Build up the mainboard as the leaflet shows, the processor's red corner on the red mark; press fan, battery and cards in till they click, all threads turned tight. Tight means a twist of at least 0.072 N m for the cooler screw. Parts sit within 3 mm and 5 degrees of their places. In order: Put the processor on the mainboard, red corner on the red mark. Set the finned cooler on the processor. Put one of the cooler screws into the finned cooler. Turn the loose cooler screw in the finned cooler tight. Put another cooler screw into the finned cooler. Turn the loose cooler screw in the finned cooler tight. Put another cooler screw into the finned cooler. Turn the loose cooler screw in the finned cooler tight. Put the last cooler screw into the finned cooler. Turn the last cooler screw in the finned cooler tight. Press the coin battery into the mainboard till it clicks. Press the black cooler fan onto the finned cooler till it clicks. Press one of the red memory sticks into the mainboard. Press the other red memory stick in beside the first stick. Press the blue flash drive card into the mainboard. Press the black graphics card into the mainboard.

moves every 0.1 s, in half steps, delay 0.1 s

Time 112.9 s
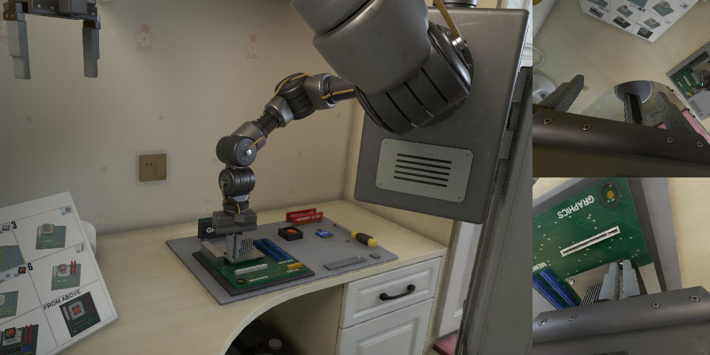C515 R484636522500600500408500461008e520527552 L421514415500600500542500591110e466441370

R500510500
hold
R500500500
hold
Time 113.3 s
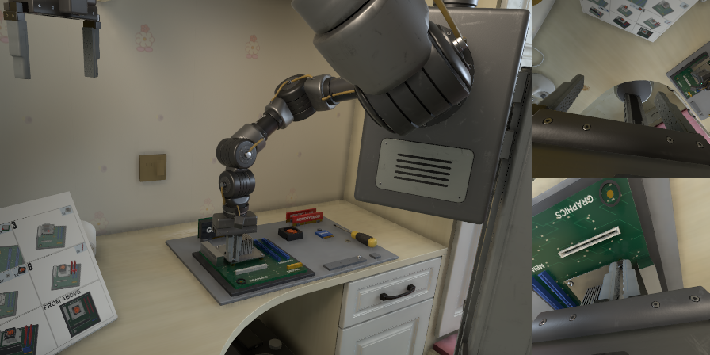C515 R484637522500600500408500461008e520528552 L422514415500600500542500591110e466441370

hold
hold
hold
hold
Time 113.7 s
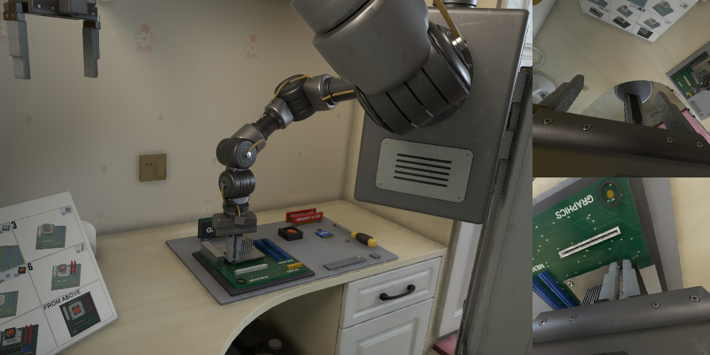C515 R484637522500600500408500461008e520528552 L421514415500600500542500591110e466441370

R500500500500548500500
R500500500500596500500
R500500500500624500500
R500500500502628501500
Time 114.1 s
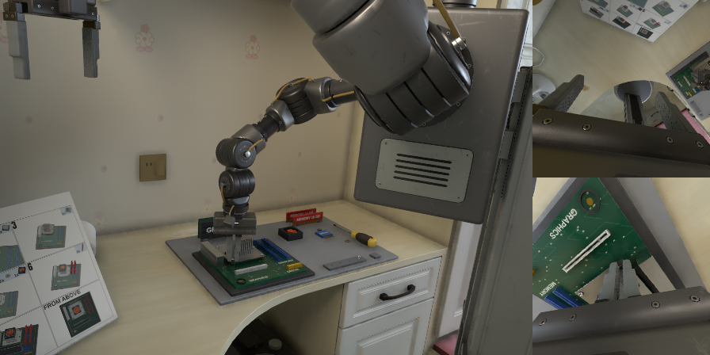C515 R484637522500600500400500500008e521530553 L421514415500600500542500591110e466441370

R500500500502626501500
R500500500500628500500
R500500500500628500500
R500500500500626500500
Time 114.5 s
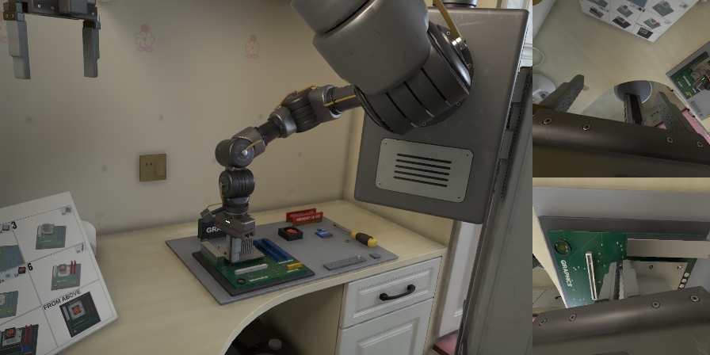C515 R484637522500600500435500576008e525536554 L421514415500600500542500591110e466441370

R500500500502626501500
R500500500502628501500
R500500500502628501500
R500500500500628500500e505514496
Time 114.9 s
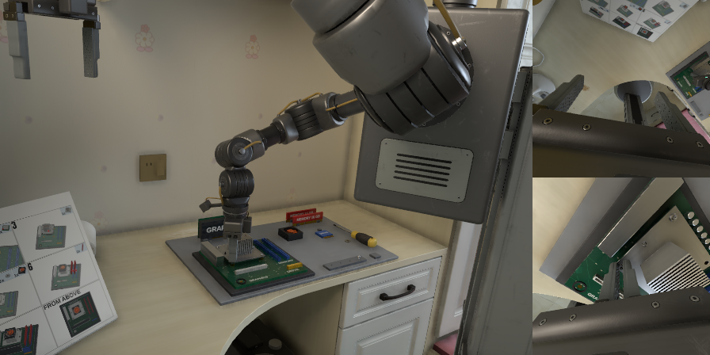C515 R484637522500600501515499599008e528542554 L421514415500600500542500591110e466441370

R500500500500626500500
R500500500502628501500e498498499
R500500500502628501500e498500499
R500500500500628500500e494492501
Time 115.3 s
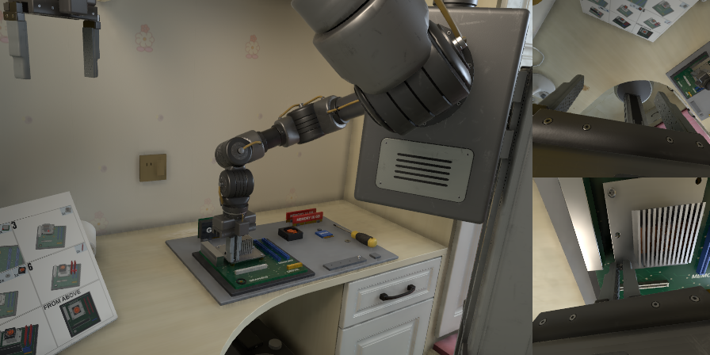C515 R484637522500600501590499544008e529544553 L422514415500600500542500591110e465441370

R500500500500626500500
R500500500500626500500e500502500
R500500500500626500500e498502499
R500500500502628501500e498500499
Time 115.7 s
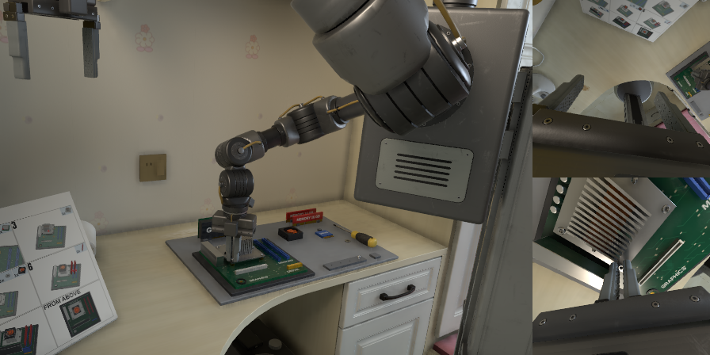C515 R484637522501600500592499461008e529544553 L422514415500600500542500591110e466441370

R500500500503630500500e498500499
R500500500500628500500e501504498
R500500500500626500500e500500500
R500502500502628501500e503504500
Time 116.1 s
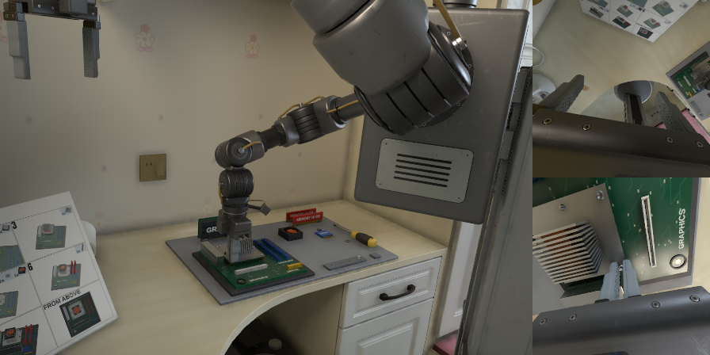C515 R484637522501600500540500408008e529544553 L421514415500600500542500591110e466441370

R500502500502628501500e500500500
R500502500500628500500
R500502500500628500500e508514499
R500502500500618500500
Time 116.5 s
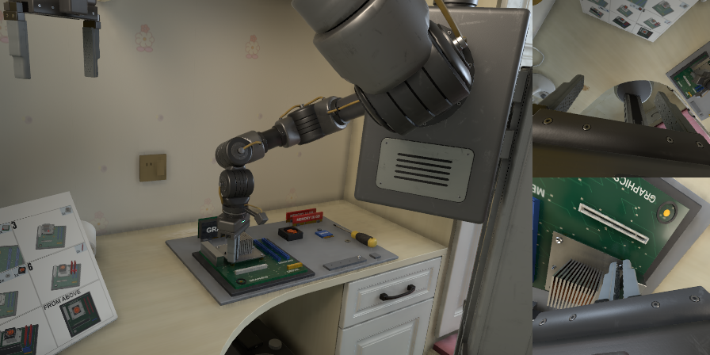C515 R484637523500600500447500415008e530546553 L422514415500600500542500591110e465441370

R500502500502578501500
R500502500500534500500
hold
hold
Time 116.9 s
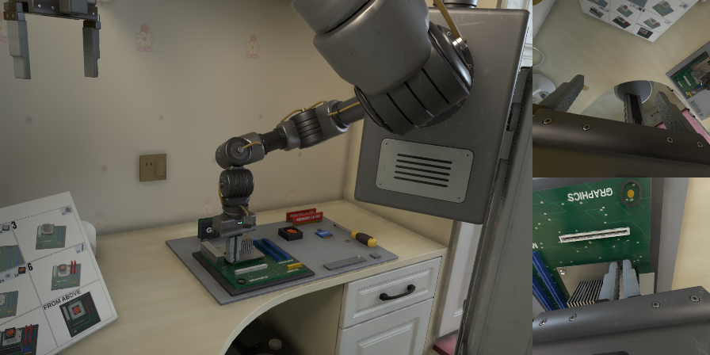C515 R484637523500600500421500439008e531548553 L422514415500600500542500591110e466441370

R500502500500500500506
hold
hold
hold
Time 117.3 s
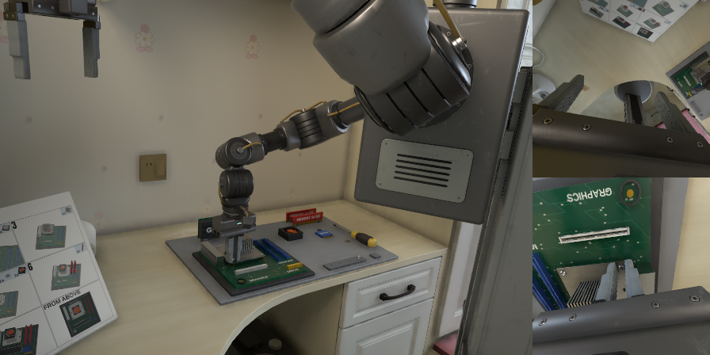C515 R484637523501600500420500439014e531548553 L421514415500600500542500591110e466441370

R501498498500490500500
R501498498500448500500
R500498500499404502500
R500500500499376502500
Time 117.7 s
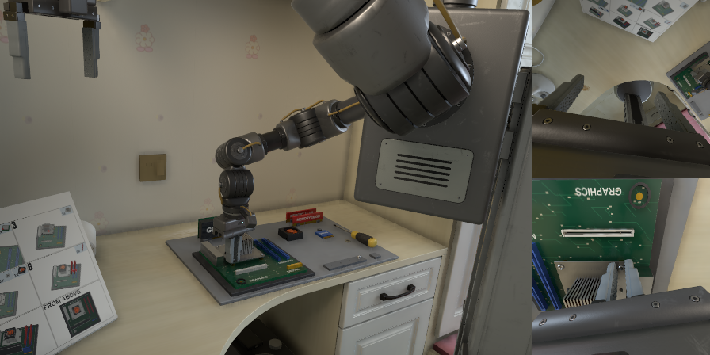C515 R484637522500600500435500424014e531548553 L422514415500600500542500591110e466441370

R502500501500370500500e484468505
R500500500500368500500
R500498500498366499500
R501500498498366499500
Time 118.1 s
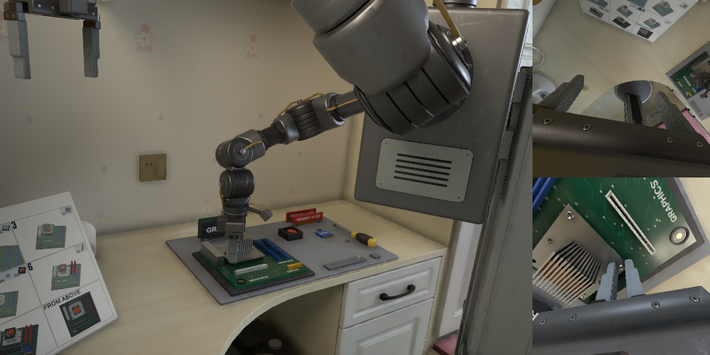C515 R484637522500600500517500402014e528542554 L421514415500600500542500591110e466441370

R500498500500368500500
R500500500500366500500e478466496
R499500502500368500500
R500500500500366500500
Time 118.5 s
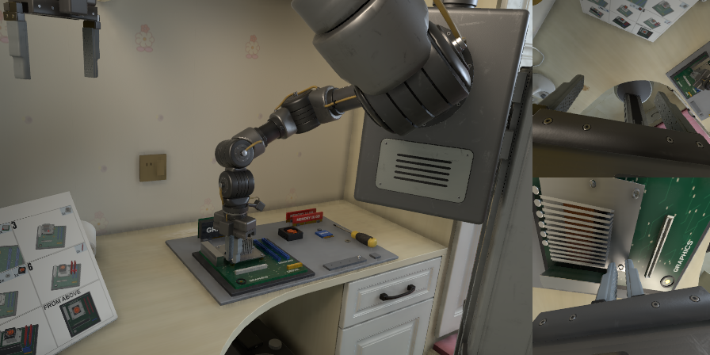C515 R484637522501600500588500453014e525537554 L422514415500600500542500591110e466441370

R500500500500368500500
R500498500498368499500e477464490
R500498500498370499500
R500498500500370500500
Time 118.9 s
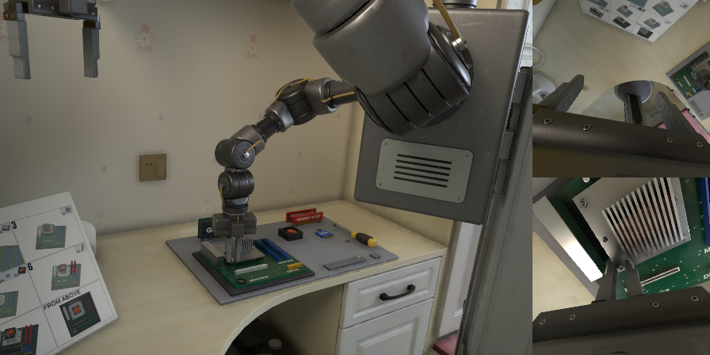C515 R484637523501600500592499539014e521530552 L421514415500600500542500591110e466442370

R501500498500368500500e489486492
R500500500500368500500e498496499
R500500500498366499500e503502502
R500500503498366499500e500500500
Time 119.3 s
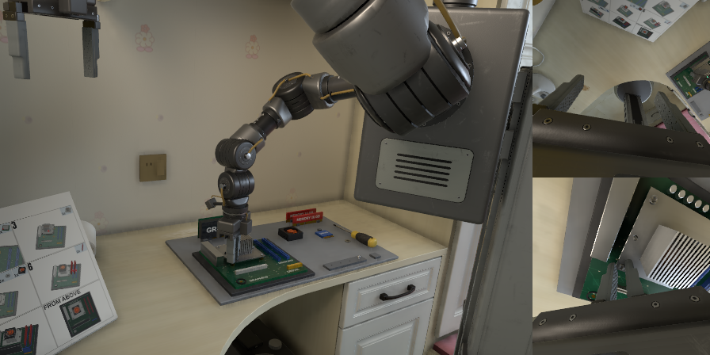C515 R484637522501600501516499599014e519527551 L421514415500600500542500591110e466442370

R500500500498368499500e500496500
R500500500500368500500e502498501
R501500498500376500493e503504502
R500498500500416500500
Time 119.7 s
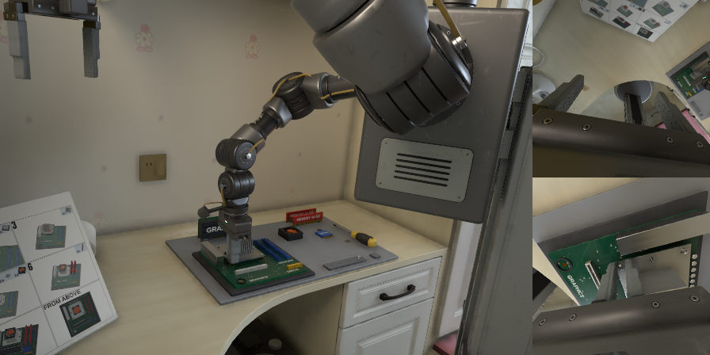C515 R484637522500600501442499581014e518526551 L421514415500600500542500591110e465441370

hold
hold
R500500500
hold
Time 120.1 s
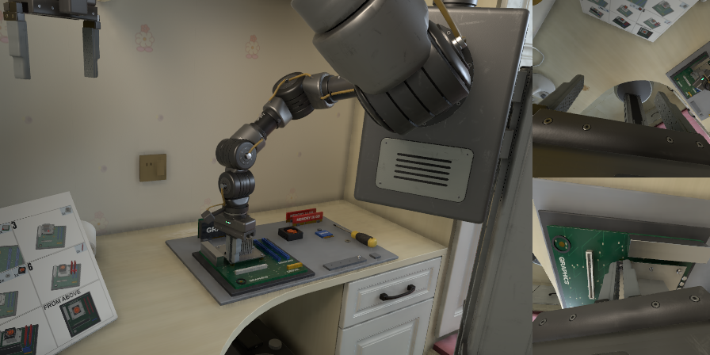C515 R484637522500600501423499564008e519526551 L421514415500600500542500591110e465441370

R500500500500508500497
R500500500500550500500
R500500500500596500500
R500500500500626500500
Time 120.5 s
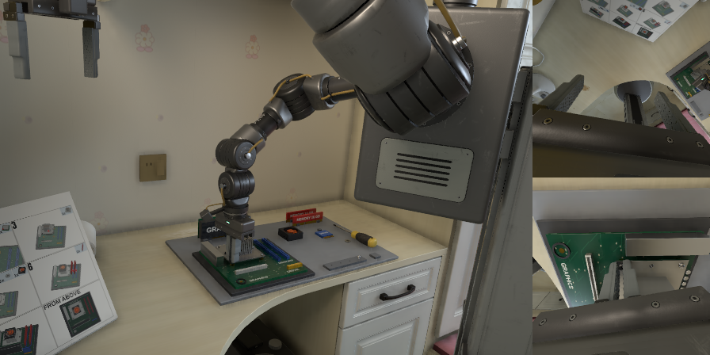C515 R484637522501600501446500584008e520529552 L421514415500600500542500591110e465441370

R500500500502632501500
R500500500502632501500
R500500500502632501500
R500500500502632501500
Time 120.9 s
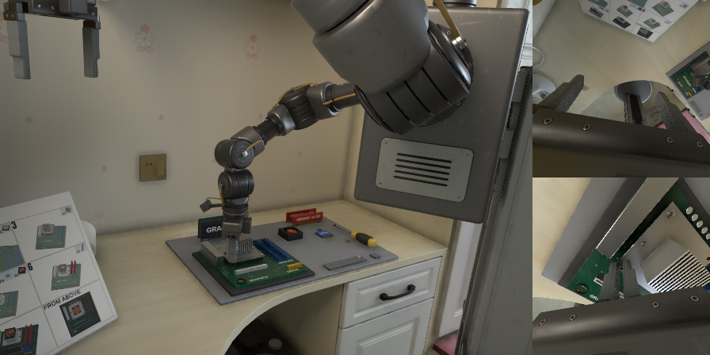C515 R484637522501600501521499598008e523534553 L421514415500600500542500591110e465441370

R500500500502632501500
R500500500502632501500e516526502
R500500500502632501500
R500500500502634501500
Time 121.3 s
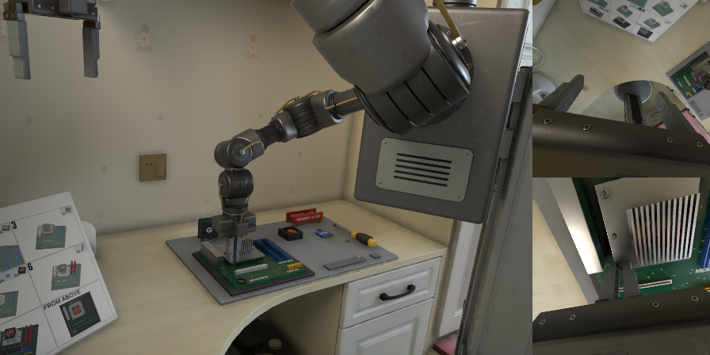C515 R484637522501600501589499545008e527540553 L421514415500600500542500591110e465441370

R500500500502634501500
R500500500502632501500e507510500
R500500500500632500500e503502502
R500500500500632500500e500496503
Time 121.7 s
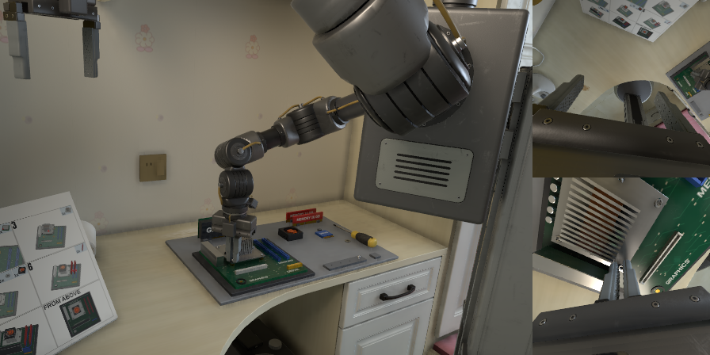C515 R484637522501600500586499449008e529544553 L422514415500600500542500591110e466441370

R500500500502634501500e503500502
R500498500502634501500e502500501
R500498500502634501500e502500501
R500498500500632500500
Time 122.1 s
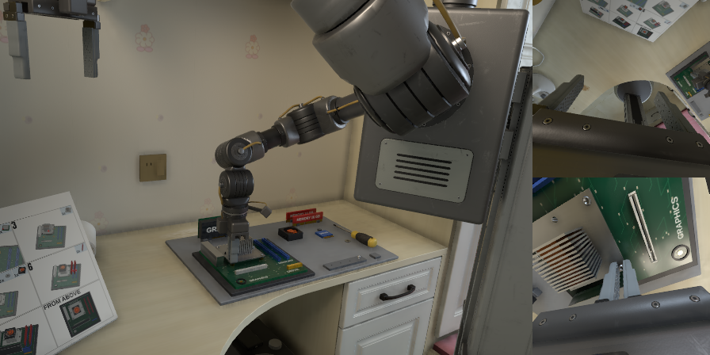C515 R484637522500600500524500403008e529545553 L421514415500600500542500591110e466441370

R500498500500632500500e508514499
R500498500502632501500
R500498500502622501500
R500498500500584500500
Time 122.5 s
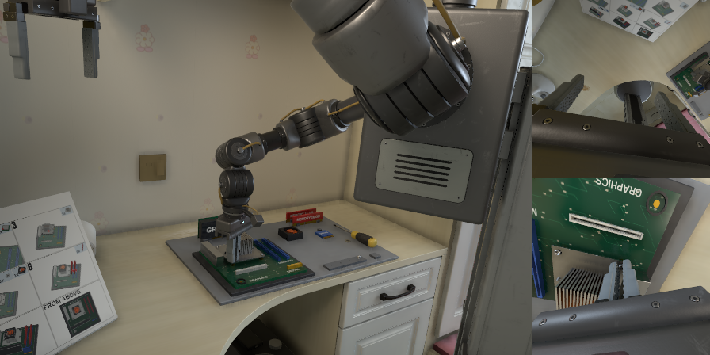C515 R484637523500600500439500421008e531547553 L421514415500600500542500591110e466441370

R500498500500536500500
hold
hold
hold
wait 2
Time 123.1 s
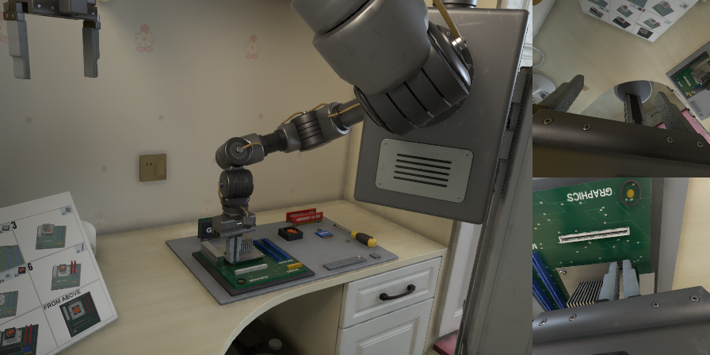C515 R484637523500600500421500439008e532550552 L421514415500600500542500591110e466441370

hold
R500496500
hold
hold
R500496500500500500506
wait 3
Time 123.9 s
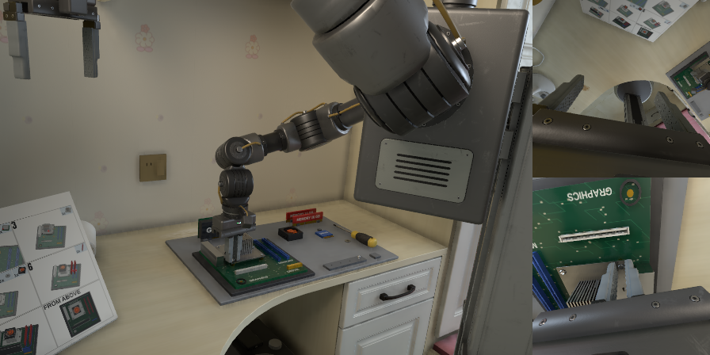C515 R483637523500600500421500439014e532549552 L421514415500600500542500591110e466441370

R501502498500474500500
R501502498500426500500
R501500498500386500500e490474507
R502500501500370500500
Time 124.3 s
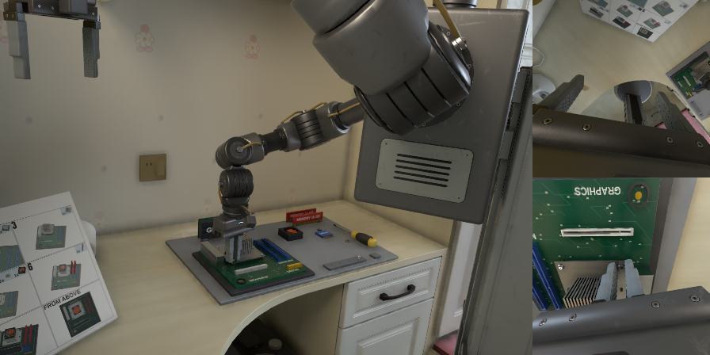C515 R483637522500600500443500418014e531547553 L421514415500600500542500591110e466441370

R500498500498368499500
R500500500498366499500
R500500500498366499500e483470502
R500500500500368500500
